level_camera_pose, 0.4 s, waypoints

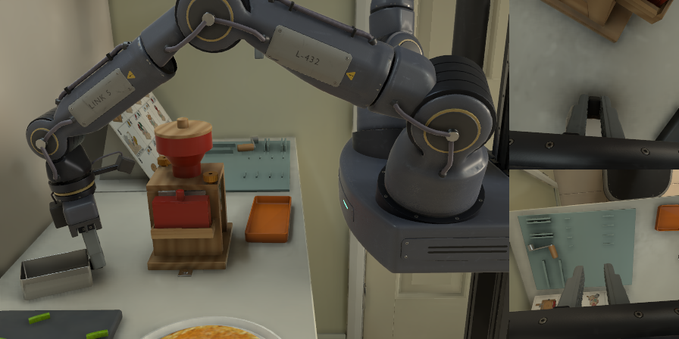R 5 164 1253, 0 100 0, -4 0 -100, 25. L -281 430 773, 12 99 5, 36 0 -93, 15. Base. Camera 1304, -1 34 94, 100 4 0
R501541563500600500496500400025 L430607443512599505536500407015 B500500500

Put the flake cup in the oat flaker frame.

L443605424513599500496500400010
